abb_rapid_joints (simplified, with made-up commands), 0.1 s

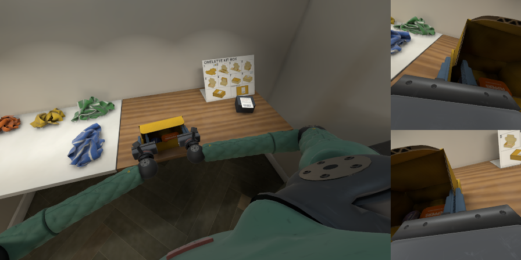R joints 31 56 -71 125 -39 -74 97, 685 -266 105, 98 -15 -13, -15 -99 0, 2. L joints 45 30 -85 114 -36 -75 89, 718 -45 105, 98 -14 -12, -14 -99 1, 26. Torso joints 858. Camera 132 -41 718, 60 -33 -73, -48 -88 0
T_ROB_R: MoveAbsJ [30.9,55.9,-70.7,124.8,-38.5,-74.3,96.5], v10, fine, tool0;
T_ROB_R: g_MoveTo 2.1;
T_ROB_L: MoveAbsJ [44.8,29.6,-84.7,114.2,-35.9,-74.7,88.9], v10, fine, tool0;
T_ROB_L: g_MoveTo 26.2;
Set_torso [858.4];

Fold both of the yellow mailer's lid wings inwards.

T_ROB_R: MoveAbsJ [30.7,55.9,-70.7,124.8,-39.0,-74.5,96.7], v10, fine, tool0;
T_ROB_R: g_MoveTo 0.0;
T_ROB_L: MoveAbsJ [44.0,31.0,-85.1,118.2,-35.8,-76.7,86.9], v200, fine, tool0;
T_ROB_L: g_MoveTo 28.2;
